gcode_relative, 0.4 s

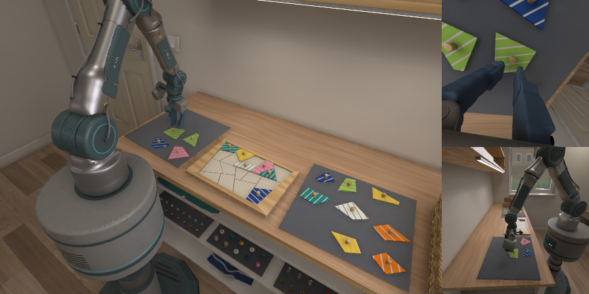R 526 47 894, 4 16 -99, 19 97 16, 22. Base. Camera -365 -561 1580, 72 30 -62, 38 -93 -1

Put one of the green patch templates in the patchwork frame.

G91 G1 X-14.2 Y3.3 Z-25.5
